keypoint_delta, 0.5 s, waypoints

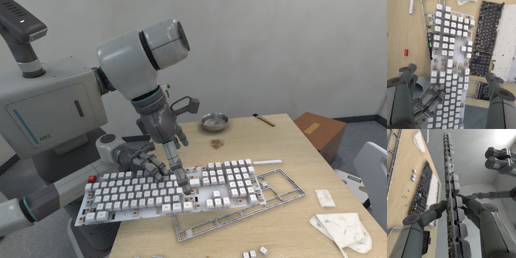R -122 367 359, 79 7 -61, 1 -100 -9, 15, tips 0 -15 144, 12 15 146, -12 18 146. L -58 290 331, 24 97 3, 13 0 -99, 126, tips 0 75 145, 12 -74 147, -12 -74 147. Camera 581, -6 53 85, 99 11 0

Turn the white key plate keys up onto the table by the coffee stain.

R500511501501468495500497502t500533480i500472486m500468483 L500500500t500500500i500500500m500500500
